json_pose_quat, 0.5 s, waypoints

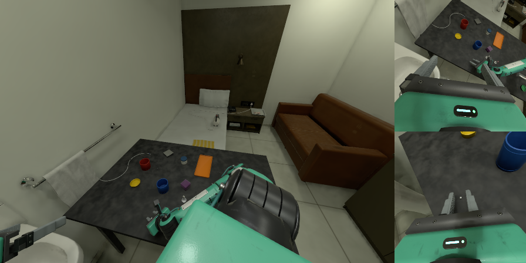R 477 -260 30, 77 -9 -63, -14 -99 -2, 28. L 531 -7 392, 36 -66 -66, -81 -58 13, 110. Base. Camera 99 -78 775, 42 -73 -53, -87 -50 0
{"right": {"position": [0.477, -0.260, 0.030], "rotation": [0.021, 0.901, -0.066, 0.428], "gripper": 0.028}, "left": {"position": [0.531, -0.007, 0.392], "rotation": [0.241, 0.822, -0.392, 0.336], "gripper": 0.110}, "base": [0.000, 0.000, 0.000]}

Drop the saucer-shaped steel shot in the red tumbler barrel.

{"right": {"position": [0.483, -0.259, 0.012], "rotation": [0.021, 0.901, -0.066, 0.429]}, "left": {"position": [0.530, -0.007, 0.392], "rotation": [0.241, 0.821, -0.392, 0.336]}}
